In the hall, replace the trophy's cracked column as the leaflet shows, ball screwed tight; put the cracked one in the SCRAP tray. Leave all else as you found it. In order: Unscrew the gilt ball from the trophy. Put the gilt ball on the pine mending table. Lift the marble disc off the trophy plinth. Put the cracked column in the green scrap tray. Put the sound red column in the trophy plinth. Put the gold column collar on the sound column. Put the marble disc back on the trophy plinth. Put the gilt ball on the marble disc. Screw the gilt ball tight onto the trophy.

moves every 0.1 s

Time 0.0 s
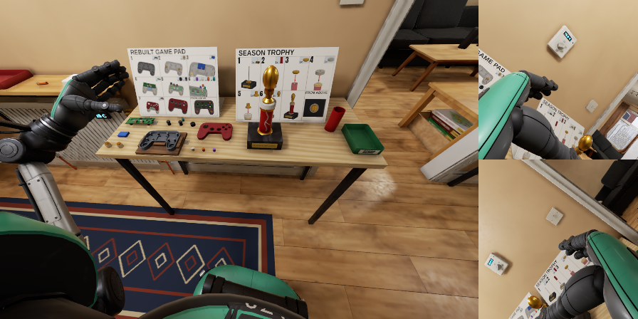C550 R597538295423485562564488576096t515488623i521606624m504606625r487607622l472604602e577599193 L430541336597492521522538410096t515512623i521394624m504394625r487393622l472396602e423604247

R499501502 L499502502
R500498501 L499499501
R498492501e493495499 L498493501e501493494
R497483501e491488501 L497485500e501484493
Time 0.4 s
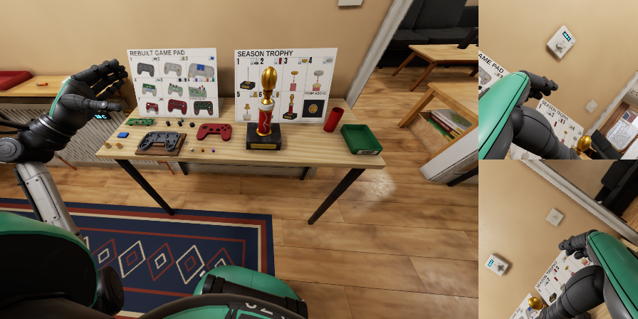C550 R596538295423485562564488576096t515488623i521606624m504606625r487607622l472604602e576599193 L429540336597492521522538410096t515512623i521394624m504394625r487393622l472396602e422604247

R498476500e492481501 L498477500e501476493
R499473500500500500500e496478500 L499474500500500500500e499475494
R500474502e497478499 L500475502e499476495
R501478503e496479498 L500479503e500477494
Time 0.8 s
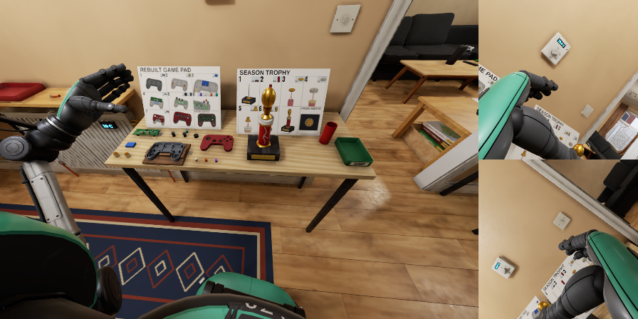C548 R598537300423484562564488576096t515488623i521606624m504606625r487607622l472604602e578603200 L431540341597491521522538410096t515512623i521394624m504394625r487393622l472396602e423606253

R501481503500500500500e494479497 L500481503500500500500e501478493
R500481503e493479496 L499481502e501478492
R499479502e494478496 L499480502e500477492
R499479502e494478496 L499480502e500477492
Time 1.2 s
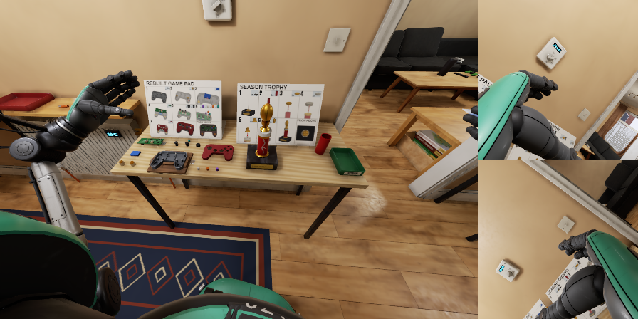C546 R599539303423484562564487576096t515488623i521606624m504606625r487607622l472604602e578603203 L432541344598491520522538410096t515512623i521394624m504394625r487393622l472396602e423605255

R499479502e495478496 L499480502e501477493
R499481503e494479496 L499482503e501478492
R500483503e493479496 L499484503e501479492
R500488503499500500500e490481495 L499489503499500500500e503480490
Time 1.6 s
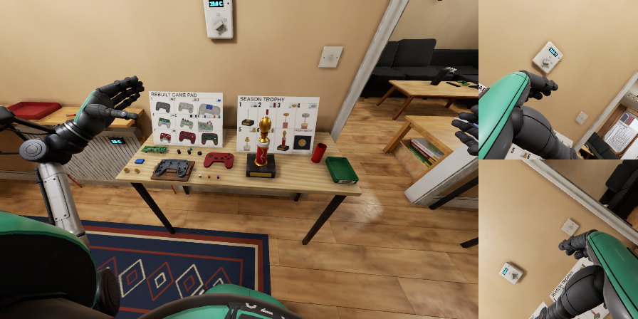C544 R600541307423484562564488576096t515488623i521606624m504606625r487607622l472604602e579605207 L432543348598491520522538410096t515512623i521394624m504394625r487393622l472396602e424606258

R499494503e490487495 L499495503e503487491
hold
hold
hold
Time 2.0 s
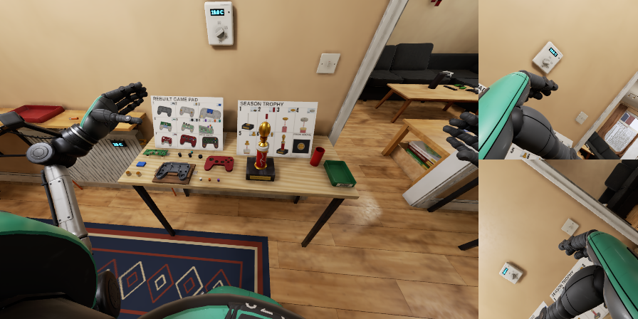C544 R600543308423485562564488576096t515488623i521606624m504606625r487607622l472604602e577605208 L433545349598492520522537410096t515512623i521394624m504394625r487393622l472396602e425606258

hold
hold
B501501500
B506503500
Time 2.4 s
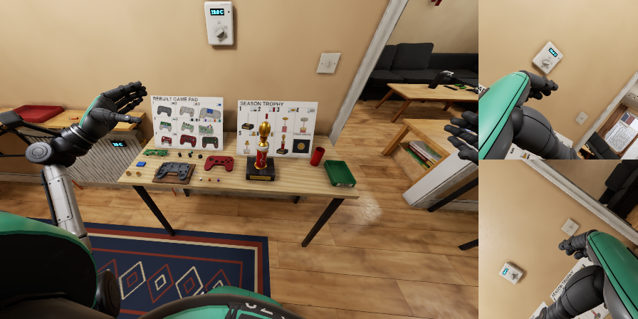C544 R600543308423485562564488576096t515488623i521606624m504606625r487607622l472604602e577605208 L433545349598492520522538410096t515512623i521394624m504394625r487393622l472396602e425606258

B514508500
B524512500
B532517500
B539520500
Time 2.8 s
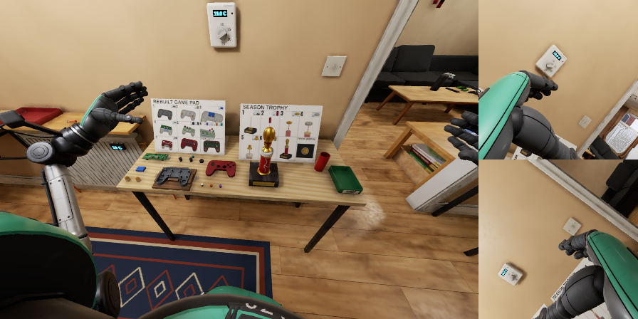C544 R600543308423485562564488576096t515488623i521606624m504606625r487607622l472604602e579605207 L433545349598492521522538410096t515512623i521394624m504394625r487393622l472396602e426606257

B543522499
B546522499
B548522499
B548522499
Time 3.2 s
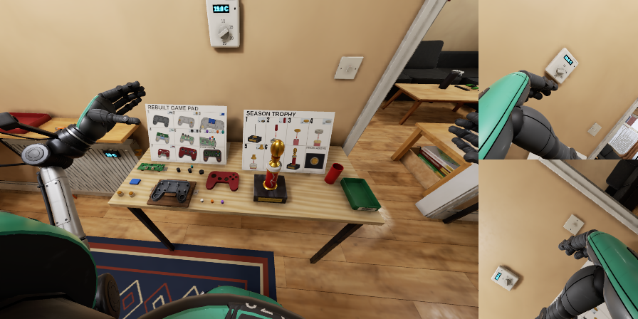C545 R599543305423485562564489576096t515488623i521606624m504606625r487607622l472604602e576605199 L432546346598492521522537410096t515512623i521394624m504394625r487393622l472396602e425606249

B541521499
B533518500
B525514500
L501500498 B517509500
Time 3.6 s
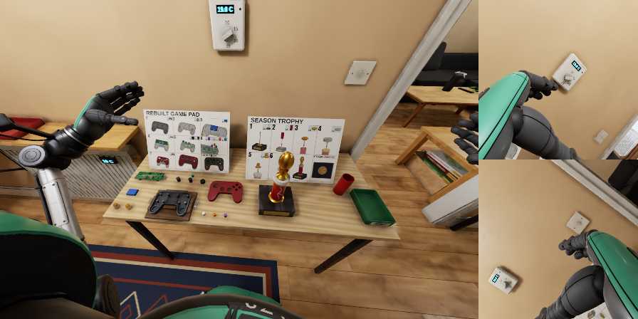C545 R599543304423485562564488576096t515488623i521606624m504606625r487607622l472604602e577605201 L432545345598491520522537410096t515512623i521394624m504394625r487393622l472396602e426606251

B509505500
hold
hold
hold
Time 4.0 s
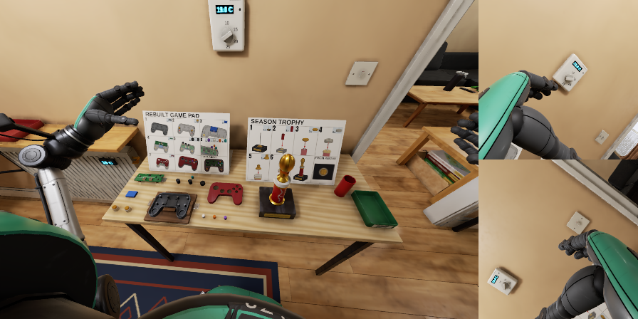C544 R599543304423485562564488576096t515488623i521606624m504606625r487607622l472604602e576605203 L432545345598491520522538410096t515512623i521394624m504394625r487393622l472396602e425606253

hold
hold
hold
hold
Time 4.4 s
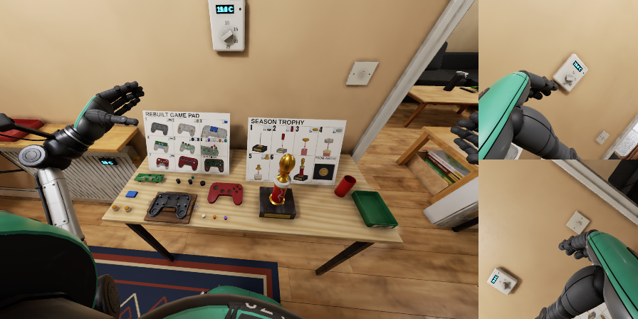C545 R599543304423485562564488576096t515488623i521606624m504606625r487607622l472604602e576605202 L432545345598492520522537410096t515512623i521394624m504394625r487393622l472396602e425606252

hold
hold
Rr500499500
Ri501500500m501500500r500482501l500495503
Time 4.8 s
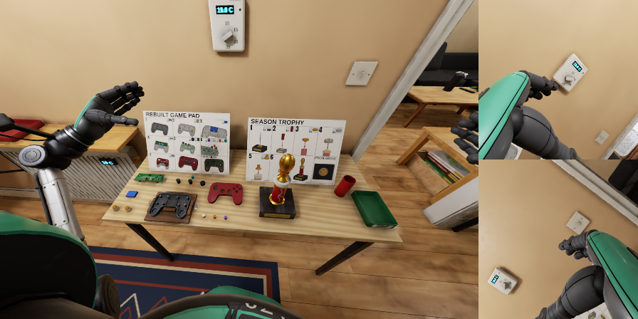C545 R599543304423485562564488576096t515488623i521606624m504606625r487606622l472604602e576605203 L432545345598491520522538410096t515512623i521394624m504394625r487393622l472396602e425606252

Ri502500500r501452490l503467506
Ri502500500m502500500r502438461l507440489
Rr502457450l507444460
Rr501484462l502472455
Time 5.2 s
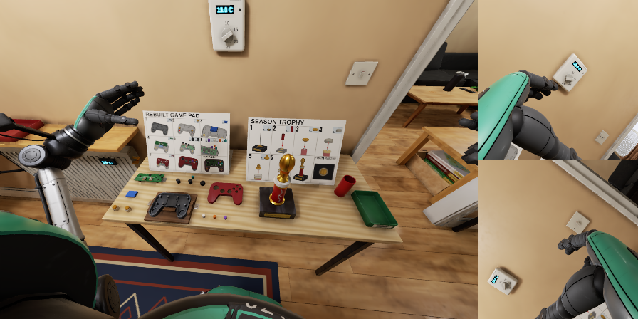C545 R599543304423485562564488576096t515488623i523606624m506606625r489540579l478538579e576605202 L432545345598491520522538410096t515512623i521394624m504394625r487393622l472396602e425606252

Rr501498481
Rl501500492
Rr500500496l501500496
Rr500500498 Li499500500m500505500r500501500
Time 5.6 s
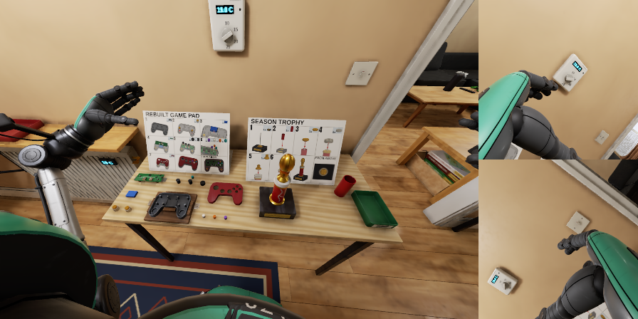C545 R599543304423485562564488576096t515488623i523606624m506606625r490540567l479539562e576605202 L432545345598491520522538410096t515512623i521394624m504394625r487393622l472396602e425606252

Li497500500m500529496r500518501l500505503
Rl500500499 Li496500500m501553477r501547490l503533506
Li495500500m502552460r502562461l507560489
Lm502530456r502543450l507557460
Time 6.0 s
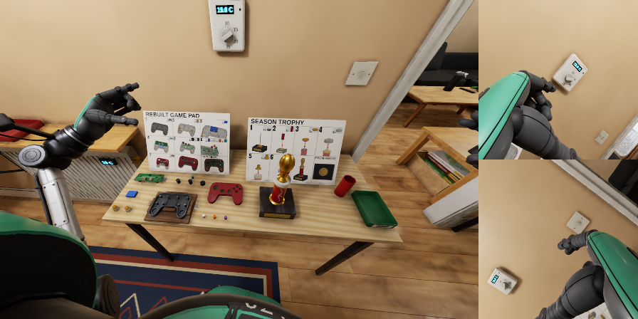C545 R599543304423485562564488576096t515488623i523606624m506606625r490540566l479539560e576605202 L432545345598491520522537410074t515512623i516395624m505452594r489453597l478446601e425606252

Lm501510472r501517459l502528455
Lm500501489l500505470
Lm500501497r501500494l500498489
Lr501500498
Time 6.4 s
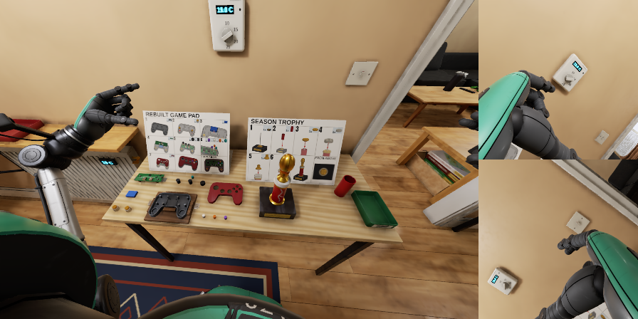C545 R599543304423485562564488576096t515488623i523606624m506606625r490540566l479539560e576605202 L432545345598491520522537410072t515512623i515395624m506457575r490460567l478461560e425606252

Lr500500498
hold
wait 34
R497503508496502497500t500502500i500495501m500498500
R494504518492504494500t500507501i500492501m500493500
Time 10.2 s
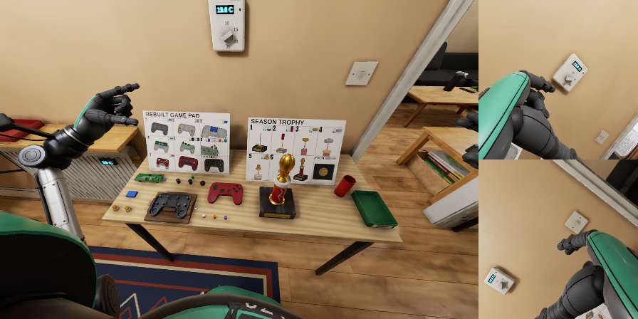C545 R599543306424489564565489576096t515489623i523602625m506605625r490540566l479539560e577605202 L432545345598491520522538410072t515512623i515395624m506457575r490460566l478461560e425606252

R488507533484507490500t500510501i501493501m500489500
R483510546477510487500t500507501i501495500m500495500e549478511
R478511554472512485500i500499500m501500500e556472531
R477511557471514485500t500503501i500497500m500498500r500501499l500500499e555467552
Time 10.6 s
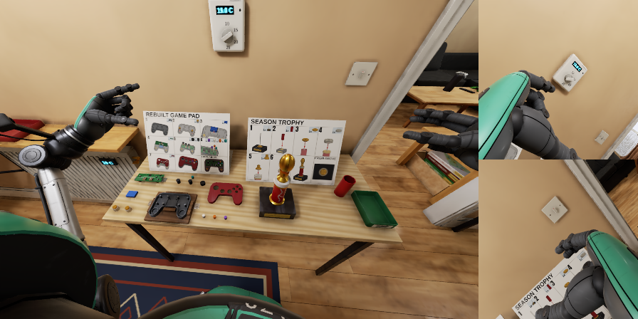C545 R593548322431518570571498570085t515497624i524596625m506598625r490540566l479539560e594597207 L432545345598491520522538410072t515512623i515395624m506457575r490460566l478461560e425606253

R474511551471514487500t500501500i500499500r500501500l501500500e548462563
R472512543471514489500t500503500i500498500m500498500e535460570
R463515529469514491500t500498500i500501500e517463576
R453517516468513492500t500499500i500501500m500499500e497468582
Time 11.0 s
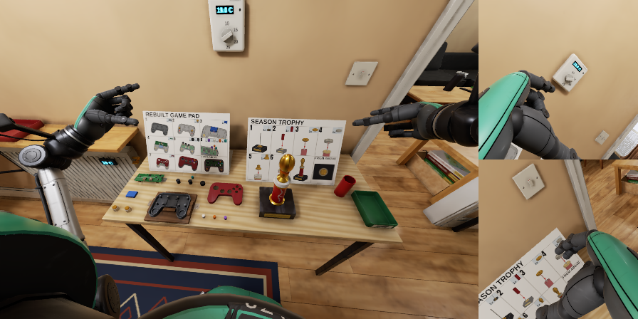C545 R580555340453560565586513550082t515498625i524595626m507596625r490541566l479539560e607583233 L432545345598492521522538410072t515512623i515395624m506457575r490460566l478461560e425606252

R449517506470512493500m500499500
R452515501473510495500e477476565
R455514499475508497500e487463552
R456514499476507499500e503439541
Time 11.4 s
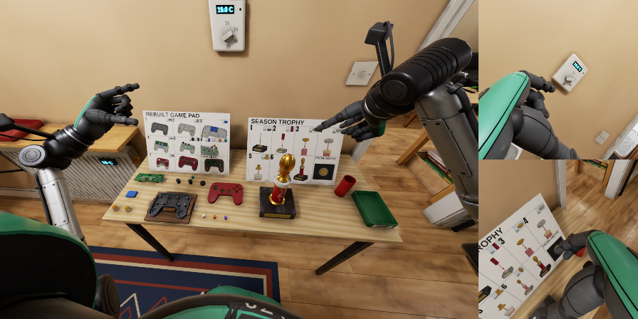C545 R562562340465582545592524530082t515498625i524595626m506595625r490541566l479539560e601572259 L432545345597491521522537410072t515512623i515395624m506457575r490460566l478461560e425606252

R459516499477508500500e505426535
R462516498476509501500e495429532
R457519498474509503500e478441533
R451520499471510504500e462454535
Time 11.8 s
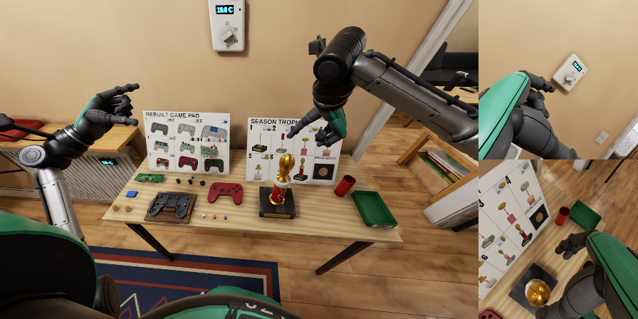C545 R545569339467592521594532507082t515498625i524595626m506595625r490541566l479539560e599546273 L432545345598491521522538410072t515512623i515395624m506457575r490460566l478461560e425606252

R456517500475509505500e462468528
R468513499482507504500e471482518
R483508499490504503500e485492508
hold
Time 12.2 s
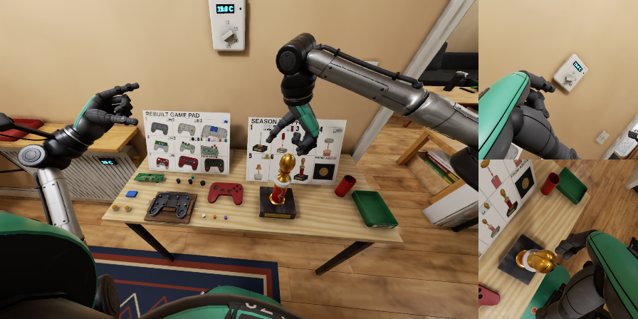C545 R534573339464593504593536491082t515498625i524595626m506595625r490541566l479539560e587536282 L432545345598491520522537410072t515512623i515395624m506457575r490460566l478461560e425606252

hold
hold
R499501500
hold
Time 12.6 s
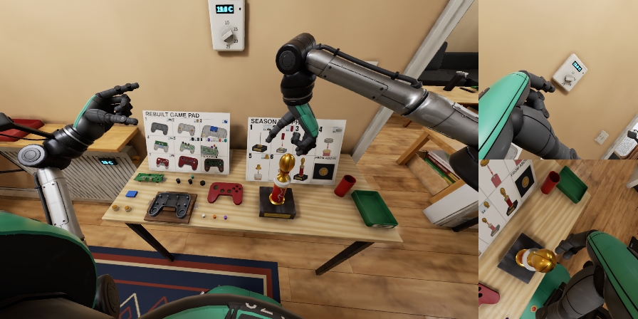C545 R534573339463593504592537490082t515498625i524595626m506595625r490541566l479539560e586536282 L432545345598491520522538410072t515512623i515395624m506457575r490460566l478461560e425606252

hold
hold
hold
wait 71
R505499500t500501500i500498500m500498500
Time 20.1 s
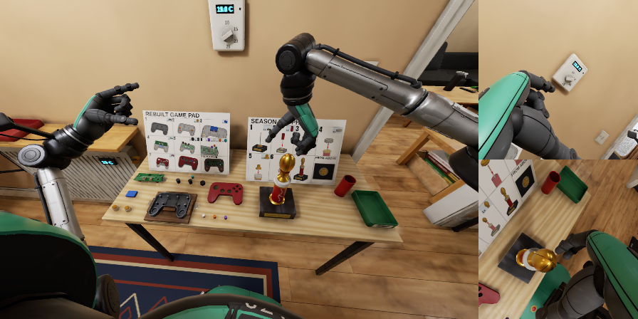C545 R534573339463593504592537491082t515498625i524595626m506595625r490541566l479539560e586536282 L432545345598491520522538410072t515512623i515395624m506457575r490460566l478461560e425606252

R510498501t500503500i500496500m500495500e507492496
R515499501t500503500i500496500m500495500e512487493
R516502501t500503500i500496500m500496500e511484493
R513509501t500503500i500496500e509487494
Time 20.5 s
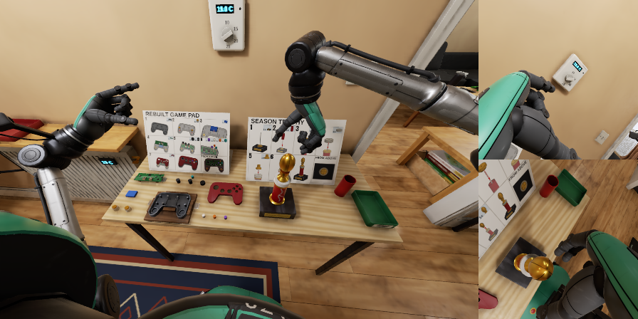C545 R539573339463593504592537491074t515502625i524591625m506590625r490541566l479539560e590533280 L432545345598491520522537410072t515512623i515395624m506457575r490460566l478461560e425606252

R506515500t500503500e506491496
R501522499t500500499i500499500m500499500e503495498
R500523500t500505500i500498500m500496500r500500499l500500499e502494498
R500523500t499500500i500499500m500499500r500499500l499500500e500492499
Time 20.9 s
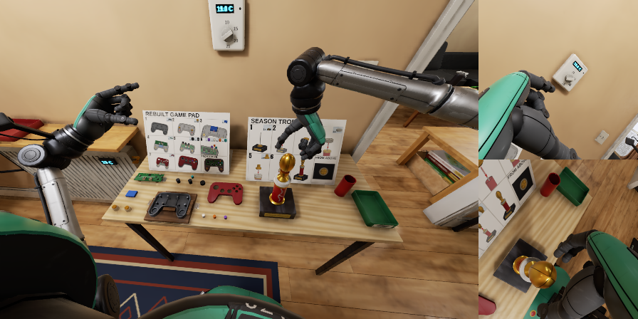C545 R540579339463593504592537491069t515504624i524588625m506588625r490541566l479539560e591530279 L432545345598491520522538410072t515512623i515395624m506457575r490460566l478461560e425606252

R500526499t500501500i500501500
R500523499i500501500m500502500
R500520500l501500500
R500514501
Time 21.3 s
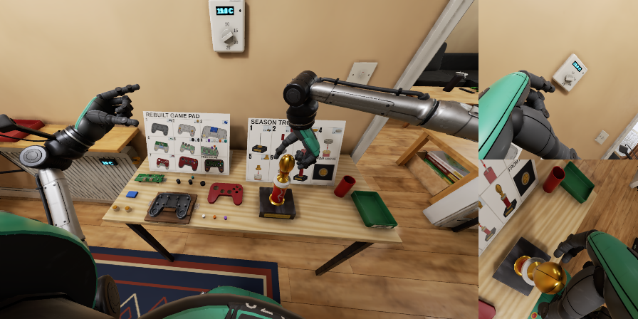C545 R540589339463593504592537491068t515505624i524588625m506588625r490540566l478539560e592532279 L432546345598491520522538410072t515512623i515395624m506457575r490460566l478461560e425606252

R500509500
hold
hold
hold
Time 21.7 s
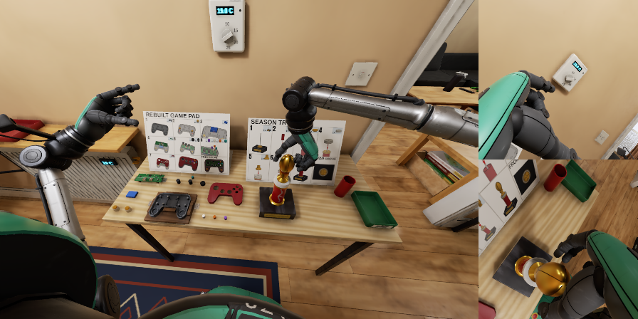C545 R540591339463593504592537491068t515505624i524588625m506589625r490540566l479539560e592533279 L432546345598491520522538410072t515512623i515395624m506457575r490460566l478461560e425606252

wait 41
Rt500502500i500498500m500498500
Rt500508500i500493500m500492500
R500501501t500512500i500488500m500488500
Rt500512500i500488500m500488500
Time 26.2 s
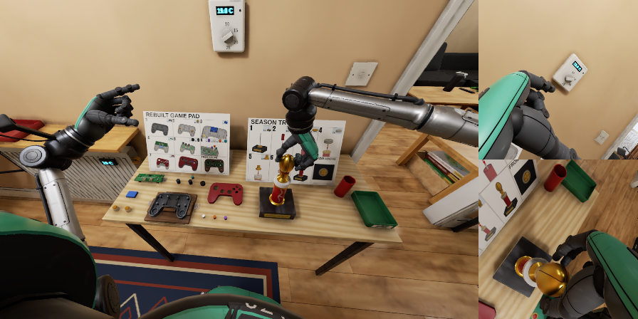C545 R541591340463593504592537491050t515514624i524579626m506579625r490540566l479539560e592533279 L432546345598491520522538410072t515512623i515395624m506457575r490460566l478461560e425606252

Rt500510500i500488500m500488500
Rt500497500i500488500m500488500
Rt501511498i499494499m500495498r500501499l500500499
R499501500500500501500t502529493i498489497m499490495r500500497l500500497
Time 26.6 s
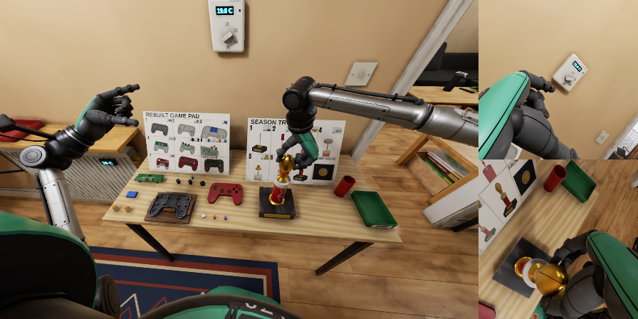C545 R541591340463593504592537491042t515515624i524572626m506572626r490540566l479539559e591533279 L432546345598492520522538410072t515512623i515395624m506457575r490460566l478461560e425606252

R498501500t504545484i498483494m499485492
Rt504542486r500500497l501500497
Rt505542485i497477494m500479493r500500497l501501497
Rr500500497
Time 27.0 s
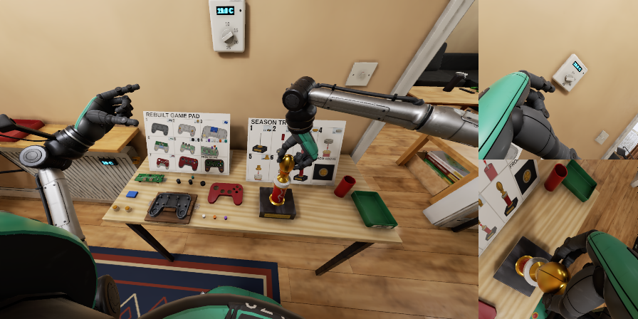C545 R540591340463593504592537491040t515518624i524573625m506573625r490540561l479540555e592533279 L432546345598491520522538410072t515512623i515395624m506457575r490460566l478461560e425606252

Rr500500497l500500498
Rr500500497l500500498
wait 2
Rr500501498l500501498
hold
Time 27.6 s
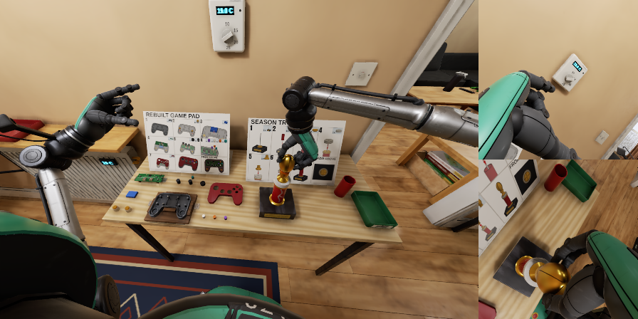C545 R540591340463593504592537491040t515518624i524573626m506573625r490540557l479541552e592533279 L432546345598491520522538410072t515512623i515395624m506457575r490460566l478461560e425606252

hold
R500502500i497478493r499502499l500501499
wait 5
R500502500500497500500
R500502500500494500500
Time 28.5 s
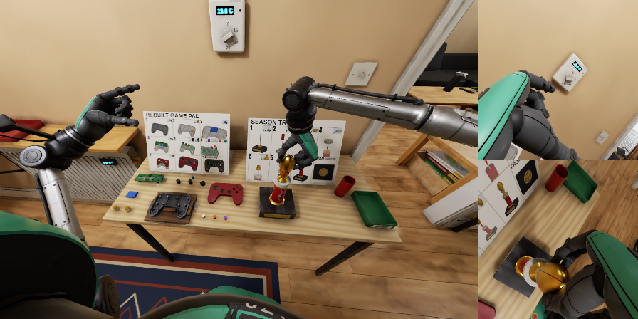C545 R540591340463593503592537492040t515518624i524573625m506572625r490542556l478542551e592533279 L432546345598491520522538410072t515512623i515395624m506457575r490460566l478461560e425606252

R500502500500493500500
R500502501500493501500
R500502501500492501500
R500502501500492500500
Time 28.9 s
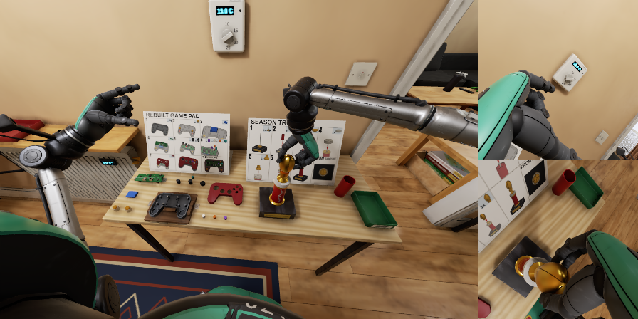C544 R541591340462593500593538501040t518518624i523573625m505571625r490542556l478542551e592533279 L432546345598491520522538410072t515512623i515395624m506457575r490460566l478461560e425606252

R500502501500492500500
R500501501500492500500t500543484m500482493r500501500
R500501502500491501500
R500502502500490500500t497543484
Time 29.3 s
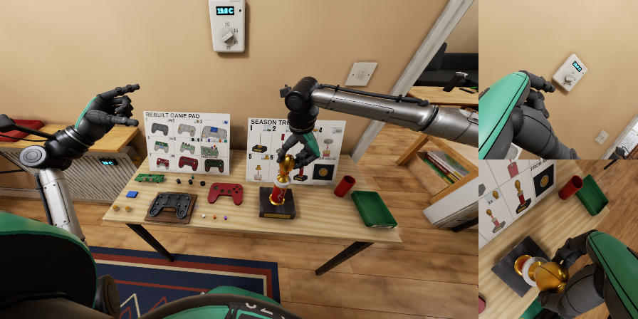C544 R541591340463593494592538512039t521518624i522573625m505571625r490543556l478542550e593533279 L432546345598491520522538410072t515512623i515395624m506457575r490460566l478461560e425606252

R500502502501488500500e503495498
R500502502501488500500t495543484
R500502502500491501500
Rt494543484
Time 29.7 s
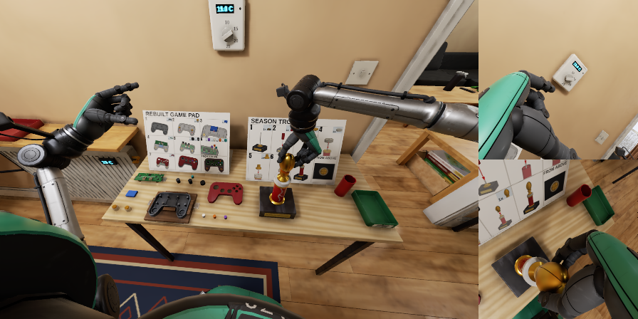C545 R541590340464593490590537523039t520518624i522573625m505571625r490543556l478542550e593532278 L432545345598491520522537410072t515512623i515395624m506457575r490460566l478461560e425606252

hold
R500502501501499500500t494542484i499478494
hold
hold
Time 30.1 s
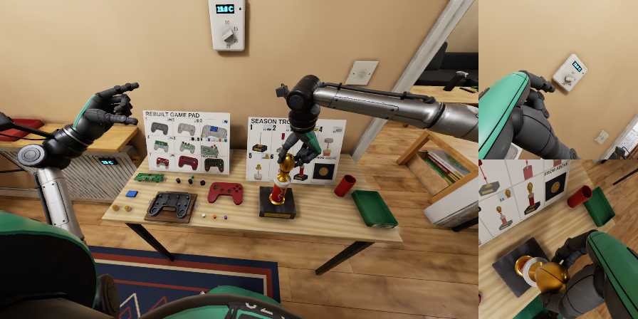C545 R541590340464593490590537524039t517518624i523573625m505571625r490543556l478542550e593532278 L432545345598491520522538410072t515512623i515395624m506457575r490460566l478461560e425606252

Rt495542484
R500501500
hold
hold
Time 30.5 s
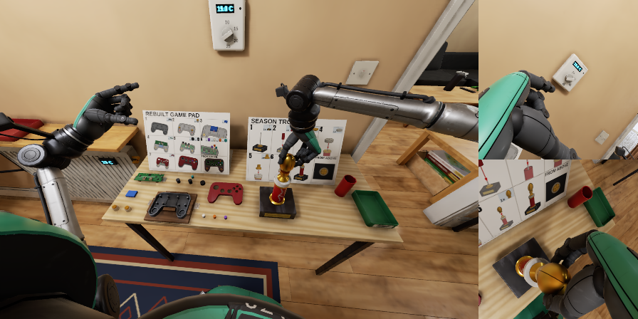C545 R540590340464593490590537524039t513518624i524572625m505572625r490543556l478542550e593531278 L432545345598491520522537410072t515512623i515395624m506457575r490460566l478461560e425606252

hold
hold
hold
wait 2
Rt502542485
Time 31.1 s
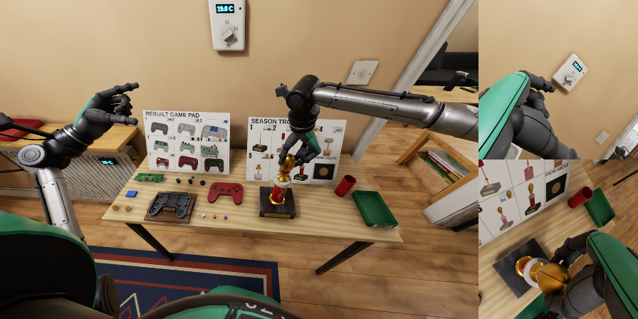C545 R540590340464593490590537524039t512518624i524572625m505572625r490543556l478542550e593531278 L432545345598491520522537410072t515512623i515395624m506457575r490460566l478461560e425606252

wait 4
Rt503542485
R501502499500497501500
R501502499500491501500
R501501499500484501500
R500502500500476501500
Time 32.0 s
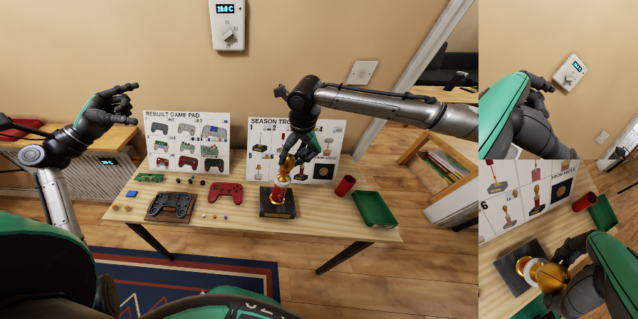C545 R540590340466593487587537534039t513518624i524572625m506572625r490543556l478542550e594532277 L432545345598491520522537410072t515512623i515395624m506457575r490460566l478461560e425606252

R500502501500467501500
R500501501500454502500t504542485e510499493
R499501502500444502500
R498501502500439502500e509500493
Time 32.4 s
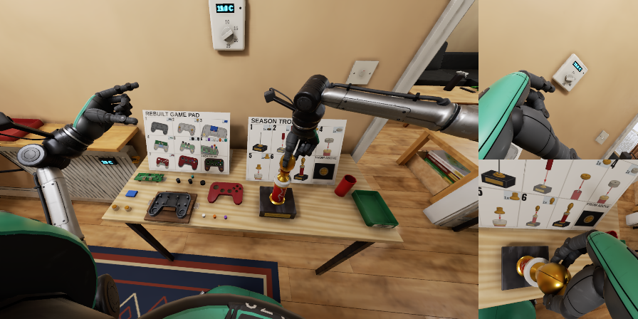C545 R540590340479593469553537576039t513518624i524572625m506572625r490543556l478542550e597532275 L432545345598491520522537410072t515512623i515395624m506457575r490460566l478461560e425606252

R498501501500438501500
R498501501500438502500
R498501500500438502500e502506499
R498501500500438502500
